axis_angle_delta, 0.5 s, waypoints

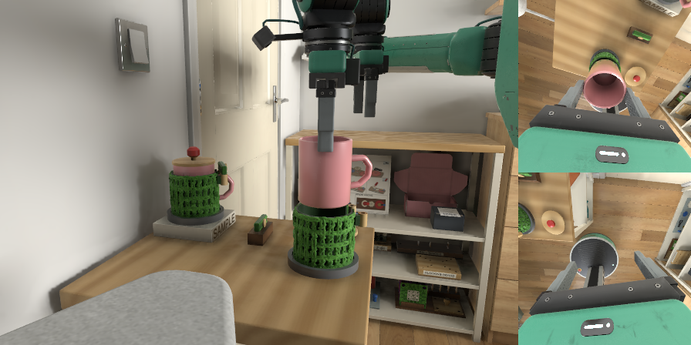R 403 -190 1023, -1 -1 -100, 0 -100 1, 110. L 519 109 996, -1 0 -100, -10 -99 0, 78. Camera 588 691 1070, 5 -98 -21, -100 -5 -1

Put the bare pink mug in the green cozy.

right position: 0.0 0.0 0.0
left position: -0.1 0.0 -3.4; gripper: 6.7
